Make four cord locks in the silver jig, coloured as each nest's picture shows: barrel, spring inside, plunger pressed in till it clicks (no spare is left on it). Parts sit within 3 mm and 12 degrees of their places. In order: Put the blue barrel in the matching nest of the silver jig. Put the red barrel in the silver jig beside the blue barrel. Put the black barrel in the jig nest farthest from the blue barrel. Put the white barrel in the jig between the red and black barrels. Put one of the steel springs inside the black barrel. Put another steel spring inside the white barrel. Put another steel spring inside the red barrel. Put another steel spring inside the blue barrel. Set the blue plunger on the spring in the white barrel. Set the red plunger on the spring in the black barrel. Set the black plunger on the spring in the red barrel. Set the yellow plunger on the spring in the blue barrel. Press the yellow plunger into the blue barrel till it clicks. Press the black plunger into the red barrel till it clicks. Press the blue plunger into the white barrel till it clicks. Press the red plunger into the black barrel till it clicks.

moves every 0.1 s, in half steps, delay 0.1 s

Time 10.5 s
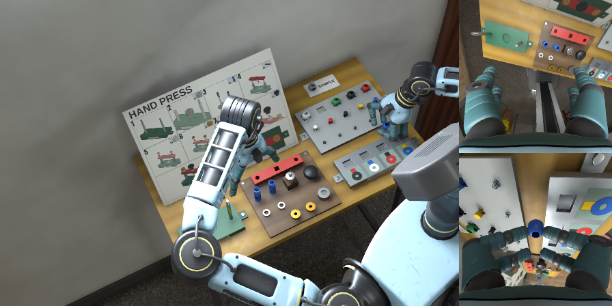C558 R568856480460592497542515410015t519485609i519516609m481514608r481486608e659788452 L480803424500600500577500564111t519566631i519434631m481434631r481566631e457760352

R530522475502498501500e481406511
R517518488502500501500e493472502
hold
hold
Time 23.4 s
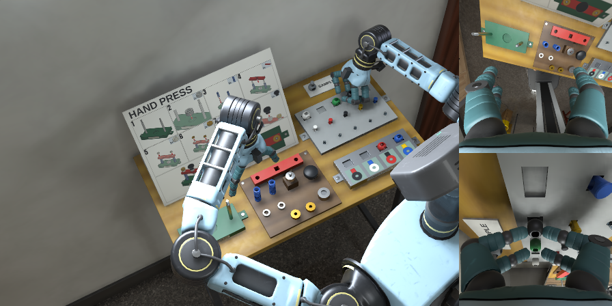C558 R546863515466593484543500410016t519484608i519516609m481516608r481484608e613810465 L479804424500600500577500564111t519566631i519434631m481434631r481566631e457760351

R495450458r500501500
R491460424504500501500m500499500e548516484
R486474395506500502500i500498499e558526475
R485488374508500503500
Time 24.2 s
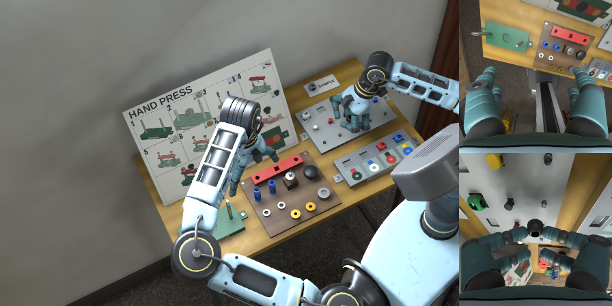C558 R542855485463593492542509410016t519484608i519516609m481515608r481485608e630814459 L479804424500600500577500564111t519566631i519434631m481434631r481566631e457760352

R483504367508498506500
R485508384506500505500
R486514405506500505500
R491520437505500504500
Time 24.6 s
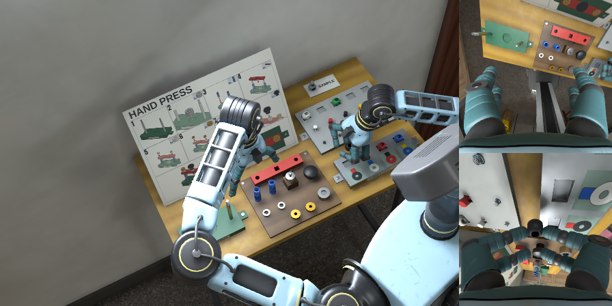C558 R539856463461592497542515411016t519484608i519516609m481514608r481485608e635817454 L479804424500600500577500564111t519566631i519434631m481434631r481566631e457760352

R496524463
R498518483502498501500
hold
hold
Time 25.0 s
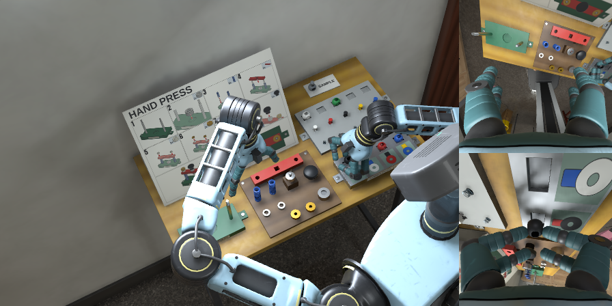C558 R538859457460591498542517411016t519484608i519516609m481514608r481485608e636820452 L479804424500600500577500564111t519566631i519434631m481434631r481566631e457760352

hold
hold
hold
R503500500
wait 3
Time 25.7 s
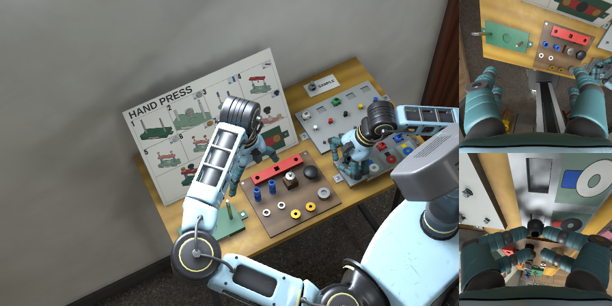C558 R538860457459591498543518411016t519484608i519516609m481514608r481485608e636820452 L479804424500600500577500564111t519566631i519434631m481434631r481566631e457760352

R500506497
R500510497498500499500
R501510496
R502506494497500498500
R501504496491500495500
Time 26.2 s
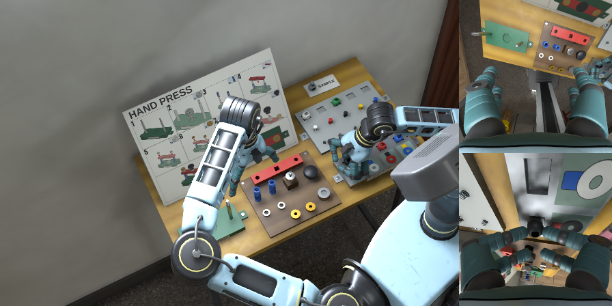C558 R538861457460591498543517411016t519484608i519516609m481514608r481485608e636820452 L479804424500600500577500564111t519566631i519434631m481434631r481566631e457760352

R500502500483500492500
R499502502477500490500
R498502503476500489500
hold
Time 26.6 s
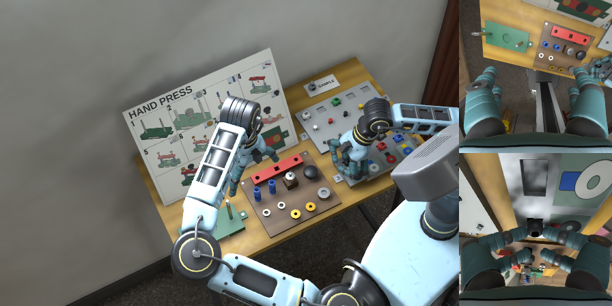C558 R538862457463593490543508410016t519484608i519516609m481514608r481485608e634820452 L479804424500600500577500564111t519566631i519434631m481434631r481566631e457760352

R500500500491500495500
Rt500502500
R501498498
hold
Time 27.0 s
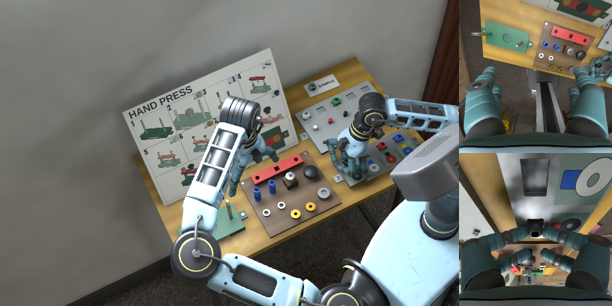C558 R538862457467593483543499410016t519484609i519516609m481514608r481485608e631821453 L479804424500600500577500564111t519566631i519434631m481434631r481566631e457760352

Ri500497499r500501500
Rt500501499i500499499
R501498498t500500499i500500499r500499500
Rt500498500i500502500m500502500r500497500
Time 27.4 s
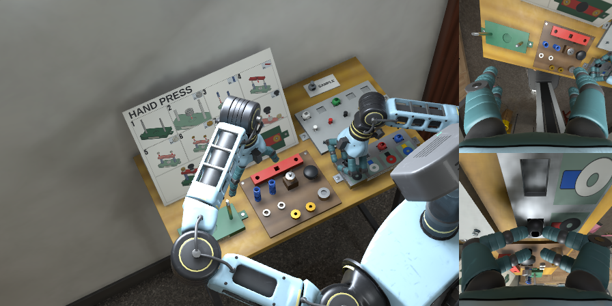C558 R538862457467593483543499410015t519484609i519516609m481514608r481486608e631821453 L479804424500600500577500564111t519566631i519434631m481434631r481566631e457760352

Rt500495500i500504500m500505500r500495500
R501494498t500495500i500505500r500495500
R501484498i500504500m500504500
R495474506m500503501r500497501
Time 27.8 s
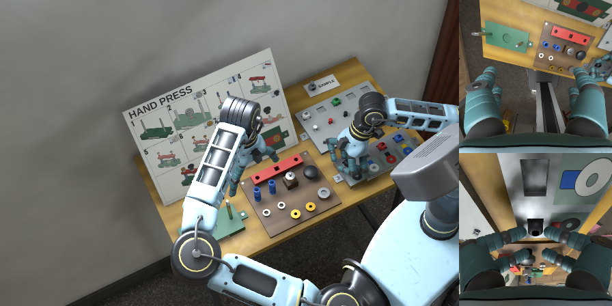C558 R538862457467593483543499410023t519480609i519519609m481518608r481482608e631821453 L479804424500600500577500564111t519566631i519434631m481434631r481566631e457760352

R485464522
R473468545m500502501r500498501
R460476567
R448486586502500501500
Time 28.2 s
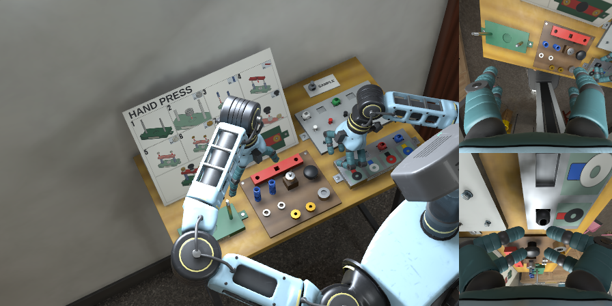C558 R536857461467593483543499410026t519479609i519521609m481520609r481479609e628820455 L479804424500600500577500564111t519566631i519434631m481434631r481566631e457760352

R440492598
R438496604
R437498606
R438502604
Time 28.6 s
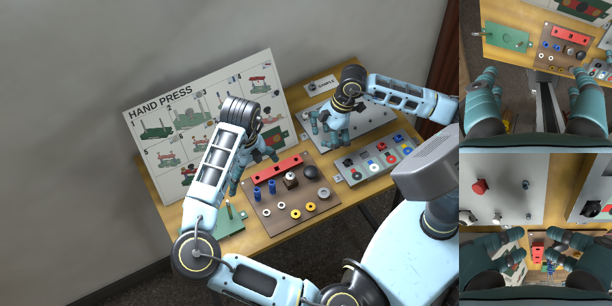C558 R526855477467593482544499410027t519479609i519522609m481521609r481479609e615818459 L479804424500600500577500564111t519566631i519434631m481434631r481566631e457760352

R439504600
R449516584504502501500
R463530563
R479538540
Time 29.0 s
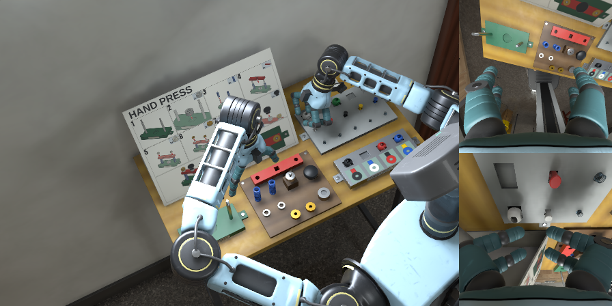C558 R515857494467593482544498410027t519479609i519522609m481521609r481479609e598812462 L479804424500600500577500564111t519566631i519434631m481434631r481566631e457760351

R491536518
R499526504
hold
hold
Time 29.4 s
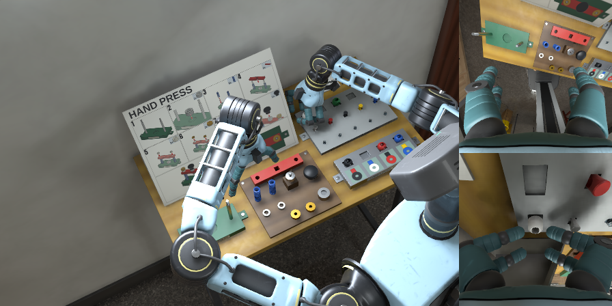C558 R513863499467593483544499410027t519479609i519522609m481521609r481479609e592810462 L479804424500600500577500564111t519566631i519434631m481434631r481566631e457760351

R501500498
hold
hold
R501500498t500505500i500495500m500495500r500505500
R501502498
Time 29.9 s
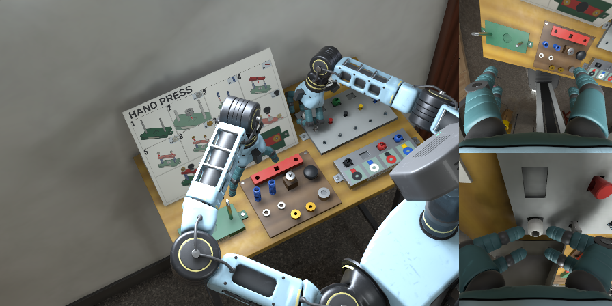C558 R513863499466593484543500410026t519479609i519522609m481521609r481479609e592810461 L479804424500600500577500564111t519566631i519434631m481434631r481566631e457760351

hold
Rt500501500i500499500m500499500r500501500
Rt500501499i500498499m500498499r500502499
R501496498i500498499m500498499r500502499
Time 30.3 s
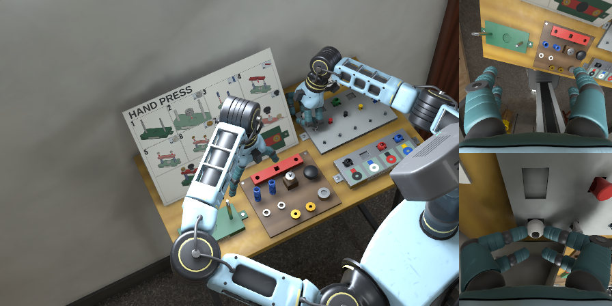C558 R513864500466593484543500410018t519483609i519517609m481517609r481483609e592810461 L479804424500600500577500564111t519566631i519434631m481434631r481566631e457760351

R501488498
R502476497t500501500i500498499
R511460489
R524452476502500501500e536512503
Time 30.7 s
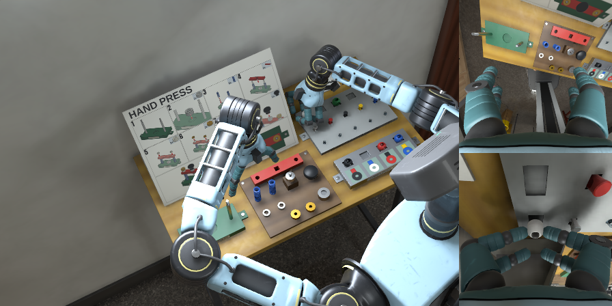C558 R512862500466593484543500410017t519484608i519517608m481515608r481485608e592810462 L479804424500600500577500564111t519566631i519434631m481434631r481566631e457760351

R546458455503500502500m500499500r500501500
R566472435506500502500t500502500
R583488420508500503500
R592496409509498505500
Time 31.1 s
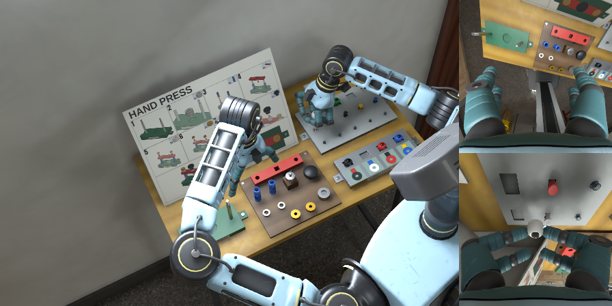C558 R520855492465593487543504410016t519484609i519516608m481514608r481485608e604814462 L479804424500600500577500564111t519566631i519434631m481434631r481566631e457760351

R594500406509498505500t500502499i500497499m500499500r500501500
R594500406509498505500
R592504409508498503500
R587506413508498503500
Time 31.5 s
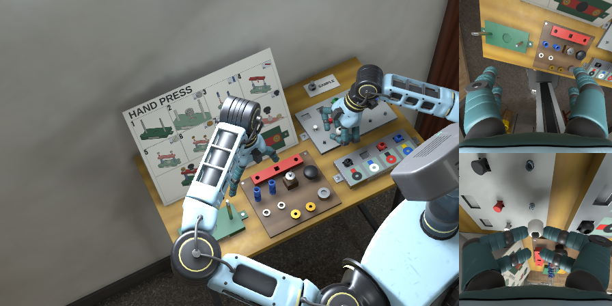C558 R534855479462592493542510410015t519484609i519516608m481514608r481486608e627817458 L479804424500600500577500564111t519566631i519434631m481434631r481566631e457760351

R574512426506498505500e594474467
R558518439505498504500e575474473
R538522458503500502500
R521522476
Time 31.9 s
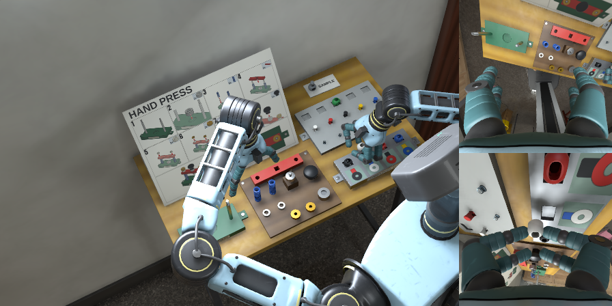C558 R549857465459591498542516411015t519484609i519516609m481513608r481486608e645812452 L479804424500600500577500564111t519566631i519434631m481434631r481566631e457760352

R509514489502500501500
hold
R501502498
hold
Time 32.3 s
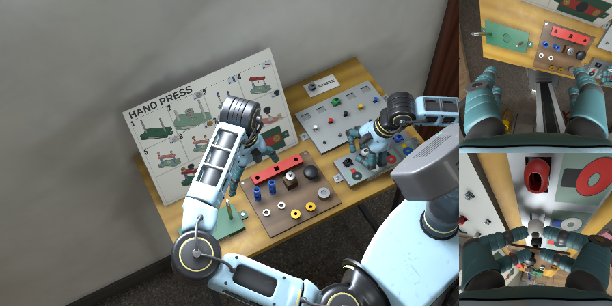C558 R550860463459591499542518411015t519484609i519516609m481513608r481486608e648811451 L479804424500600500577500564111t519566631i519434631m481434631r481566631e457760352

hold
R500506497503500500500
R500510497506500502500
R501510496
R501506496
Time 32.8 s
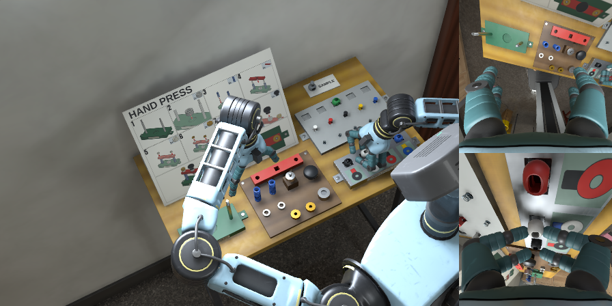C558 R550861463459591500542519411015t519484609i519516609m481513608r481486608e648811451 L479804424500600500577500564111t519566631i519434631m481434631r481566631e457760352

R501504498492500497500
R500504500483500492500
R499502502476500489500
R499502502476500489500
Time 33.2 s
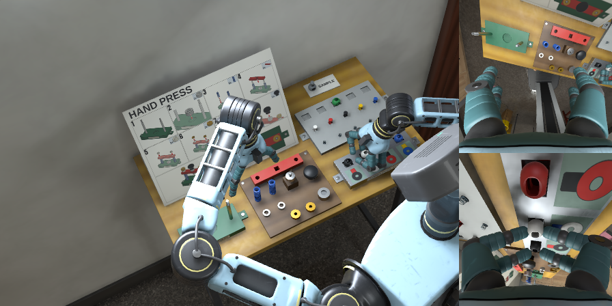C558 R550862463461592495542514410015t519484609i519516608m481513608r481486608e648812451 L479804424500600500577500564111t519566631i519434631m481434631r481566631e457760352

R499500502483500492500
R500500500
hold
hold
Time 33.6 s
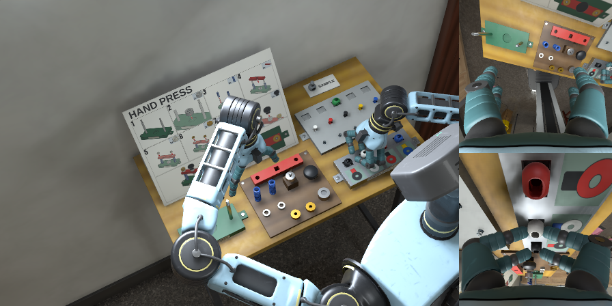C558 R550862463465593487543503410015t519484609i519516608m481513608r481486608e644814452 L479804424500600500577500564111t519566631i519434631m481434631r481566631e457760352

R500498497i500499500
Rt500501500
Rt500499500i500501500m500501500r500499500
R501496498t500496500i500503500m500504500r500496500
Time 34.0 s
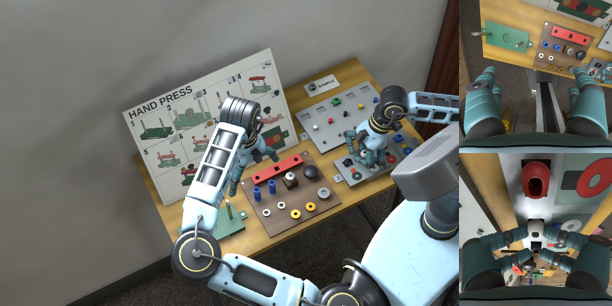C558 R550862463465593487543503410016t519484609i519516609m481513608r481486608e644814452 L479804424500600500577500564111t519566631i519434631m481434631r481566631e457760352

R501488498t500494500i500505500m500506500r500494500
R497478500i500506500m500507501r500494501
R482470506501500496500i500503500r500495501
R464468517501500493500
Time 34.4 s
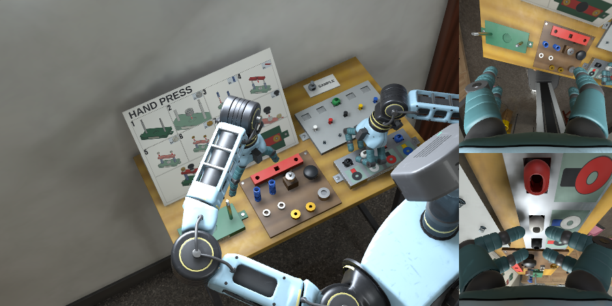C558 R550860463465593487543503410026t519479609i519521609m481519608r481481608e644813452 L479804424500600500577500564111t519566631i519434631m481434631r481566631e457760352

R438476530504500488500
R417490541505500484500
R403500546506500482500
R403508546506500482500
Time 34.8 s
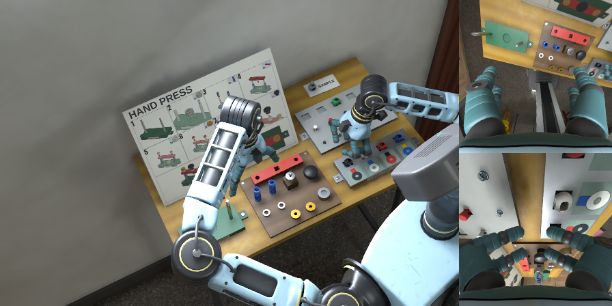C558 R539857469472595488543501410027t519478609i519522609m481521609r481479609e630817456 L479804424500600500577500564111t519566631i519434631m481434631r481566631e457760352

R419520538507500485500
R441530527506500489500
R465534516505500494500
R485530506
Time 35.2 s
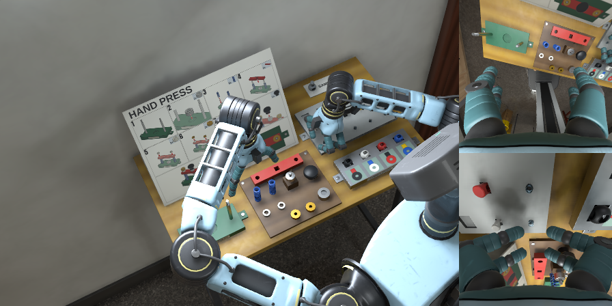C558 R526860475480598490543500410027t519478609i519522609m481521609r481479609e610818459 L479804424500600500577500564111t519566631i519434631m481434631r481566631e457760352

hold
R501510498
hold
hold
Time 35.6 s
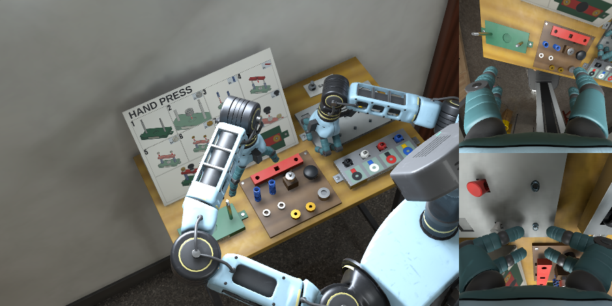C558 R524864476481598491543500410027t519478609i519522609m481521609r481479609e608819459 L479804424500600500577500564111t519566631i519434631m481434631r481566631e457760351

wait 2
Rt500505500i500495500m500495500r500505500
hold
R501498498t500505500
Rt500505500i500495500m500495500r500505500
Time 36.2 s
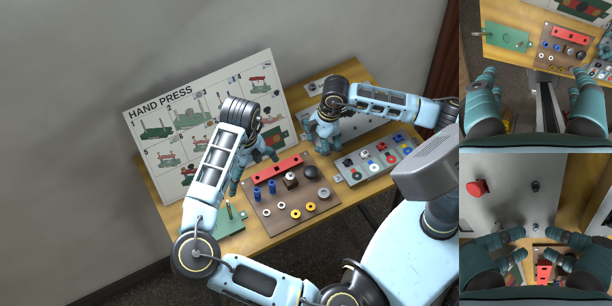C558 R524864476481598491543500410021t519481609i519519609m481518609r481482609e608819459 L479804424500600500577500564111t519566631i519434631m481434631r481566631e457760351

Rt500505500i500495500m500495500r500505500
Rt500505500i500495500
Rt500505500i500495500m500495500r500505500
Rt500505500i500495500m500495500r500505500
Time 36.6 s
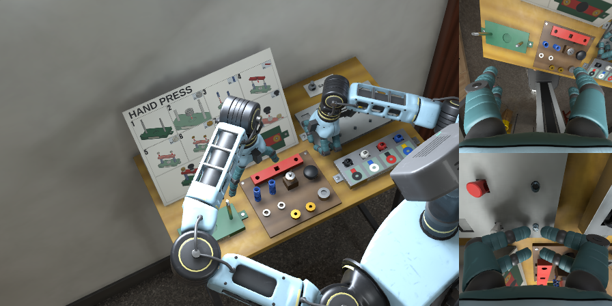C558 R524864476481598491543500410012t519486609i519514609m481514609r481486609e608819459 L479804424500600500577500564111t519566631i519434631m481434631r481566631e457760351

Rt500505500i500495501
Rt500505499i500495500m500495500r500505500
Rt500504500i500495500m500495500r500505500
Rt500500499i500499499m500499500r500501500
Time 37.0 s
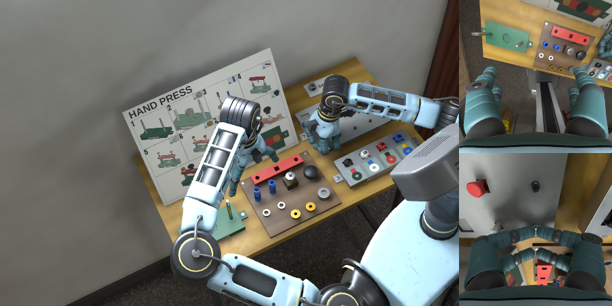C558 R524864476481598492543500410000t519493609i519508609m481508609r481492609e608819459 L479804424500600500577500564111t519566631i519434631m481434631r481566631e457760351

Rt500501498i500497497m500499498r500501498
Rt500502497i500496496m500498497r500502497
R501498498t500503498i500496497m500497497r500503497
R501494498i500496498
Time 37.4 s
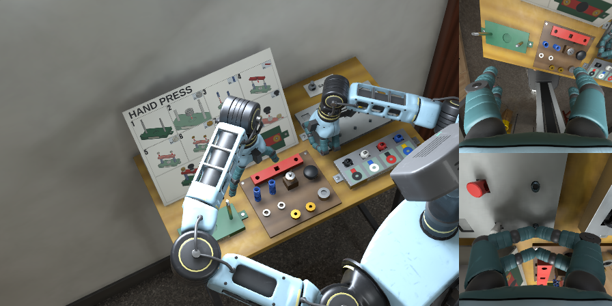C558 R524864476481598492543500410000t519493609i519508609m481507609r481493609e608819459 L479804424500600500577500564111t519566631i519434631m481434631r481566631e457760351

R501490498
R501486498
R504478495
R509468489
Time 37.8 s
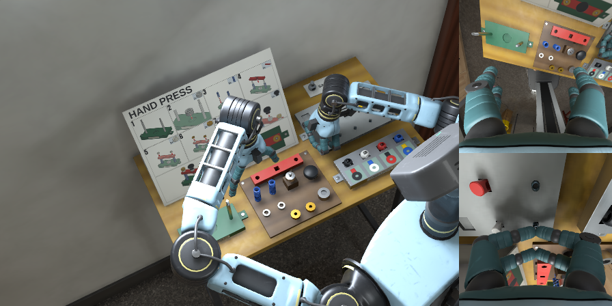C558 R524863476481598492543501410000t519493609i519508609m481506608r481494608e608818459 L479804424500600500577500564111t519566631i519434631m481434631r481566631e457760351

R519462476
R532464459
R546470442
R553476432
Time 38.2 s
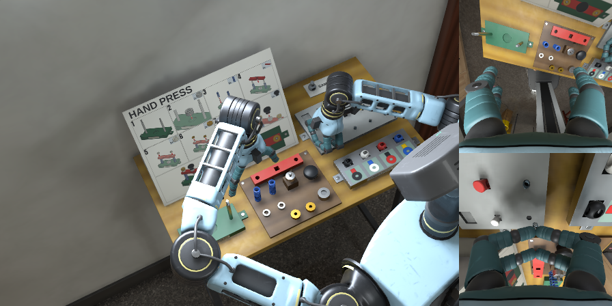C558 R527857473481598492543501410000t519493609i519508609m481506608r481494608e611818460 L479804424500600500577500564111t519566631i519434631m481434631r481566631e457760351

R552482431
R545488439e540508488
R536492452
R527494465
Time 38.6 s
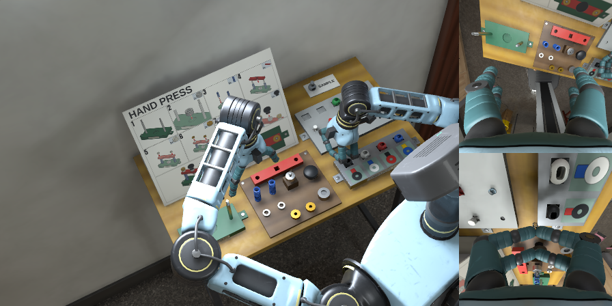C558 R536854462481598492543501410000t519493609i519508609m481506608r481494608e620818458 L479804424500600500577500564111t519566631i519434631m481434631r481566631e457760351

R517496478
R509498489498500499500
hold
hold
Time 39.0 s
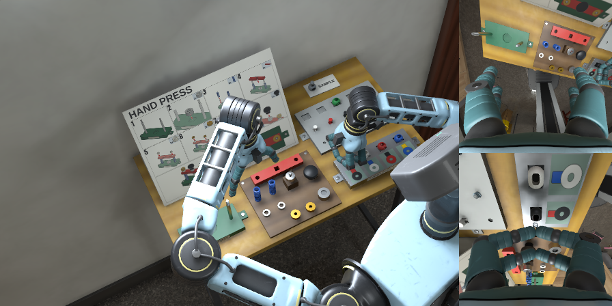C558 R539853458481598492543501410000t519493609i519508609m481506608r481494608e623819457 L479804424500600500577500564111t519566631i519434631m481434631r481566631e457760352

hold
R501504498
R501512498
R501520498
R501522498
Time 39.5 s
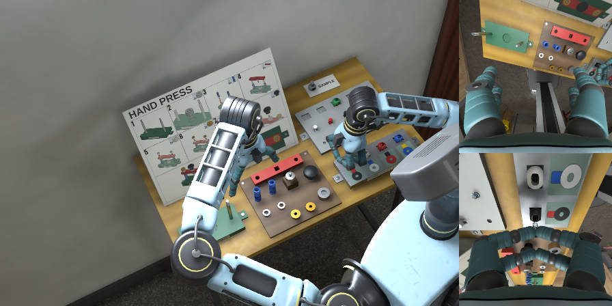C558 R539854458481598491543500410000t519493609i519508609m481506608r481494608e623819457 L479804424500600500577500564111t519566631i519434631m481434631r481566631e457760352

R501520498
R502516497
R502514497
R501512498
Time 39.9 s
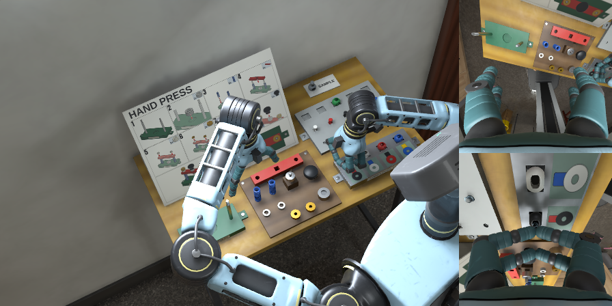C558 R539857458481598491543500410000t519493609i519508609m481506608r481494608e624820456 L479804424500600500577500564111t519566631i519434631m481434631r481566631e457760352

R501508498
hold
Rt500502499i500495496m500498499
hold
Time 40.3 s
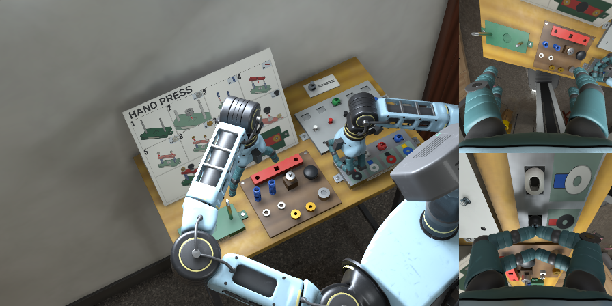C558 R539859458481598491543500410000t519493609i519508609m481506608r481494608e624820456 L479804424500600500577500564111t519566631i519434631m481434631r481566631e457760352

hold
R500500500t500501499i500498498m500499499r500501499
R500502500t500500499i500500501m500500499r500500499
Rt500498500i500503500m500502500r500498500
